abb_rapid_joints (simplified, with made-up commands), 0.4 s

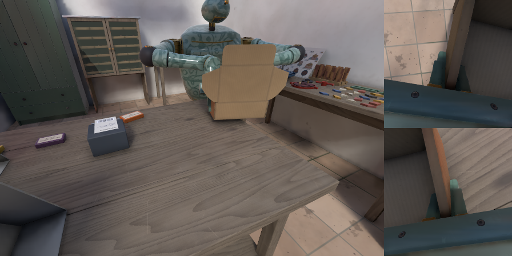R joints 105 29 -97 110 90 -99 117, 571 -93 50, 43 -3 -90, -4 -100 2, 9. L joints 102 38 -93 113 87 -94 105, 577 137 48, 43 -2 -90, -4 -100 1, 9. Torso joints 170. Base. Camera 1310 -295 365, -87 12 -48, 15 99 -1
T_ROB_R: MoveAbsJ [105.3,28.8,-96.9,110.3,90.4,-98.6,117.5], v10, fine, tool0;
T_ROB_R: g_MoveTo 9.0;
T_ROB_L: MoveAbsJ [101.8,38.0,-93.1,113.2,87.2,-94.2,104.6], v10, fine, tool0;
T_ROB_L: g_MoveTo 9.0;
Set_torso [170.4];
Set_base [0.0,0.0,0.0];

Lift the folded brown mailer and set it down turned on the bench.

T_ROB_R: MoveAbsJ [105.2,28.9,-96.8,110.2,90.6,-98.4,116.9], v150, fine, tool0;
T_ROB_R: g_MoveTo 0.3;
T_ROB_L: MoveAbsJ [101.7,37.9,-93.1,113.2,86.9,-94.3,105.0], v150, fine, tool0;
T_ROB_L: g_MoveTo 0.0;
Set_base [11.9,-103.9,5.0];
